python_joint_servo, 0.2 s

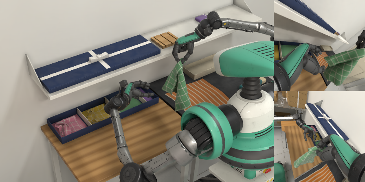R joints 120 47 -85 109 -73 61 -153, 452 -10 1142, -12 22 -97, 72 69 7, 0, tips 16 43 121, 23 57 124, 6 55 123, -10 43 56, -22 42 51. L joints 28 45 -13 104 110 -57 24, 501 124 1009, -27 -92 -27, -96 28 0, 46, tips 15 -16 124, 23 -77 125, 6 -77 125, -10 -40 66, -21 -39 60. Torso joints 230. Base. Camera -701 983 2119, 67 -44 -60, -55 -83 0
right.servo_j([2.091, 0.815, -1.489, 1.909, -1.275, 1.063, -2.677])
right.gripper.move(0.000)
right.move_thumb(0.016, 0.043, 0.121)
right.move_index(0.023, 0.057, 0.124)
right.move_middle(0.006, 0.055, 0.123)
right.move_ring(-0.010, 0.043, 0.056)
right.move_little(-0.022, 0.042, 0.051)
left.servo_j([0.485, 0.788, -0.229, 1.811, 1.921, -0.993, 0.411])
left.gripper.move(0.046)
left.move_thumb(0.015, -0.016, 0.124)
left.move_index(0.023, -0.077, 0.125)
left.move_middle(0.006, -0.077, 0.125)
left.move_ring(-0.010, -0.040, 0.066)
left.move_little(-0.021, -0.039, 0.060)
torso.move(0.230)
base.move(0.000, 0.000, 0.000)

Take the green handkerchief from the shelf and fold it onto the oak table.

right.servo_j([2.047, 0.805, -1.462, 1.875, -1.212, 1.076, -2.818])
right.move_thumb(0.016, 0.052, 0.118)
right.move_index(0.022, 0.051, 0.122)
right.move_middle(0.006, 0.052, 0.121)
right.move_ring(-0.011, 0.043, 0.056)
right.move_little(-0.022, 0.041, 0.051)
left.servo_j([0.566, 0.767, -0.268, 1.750, 1.927, -1.062, 0.392])
left.gripper.move(0.045)
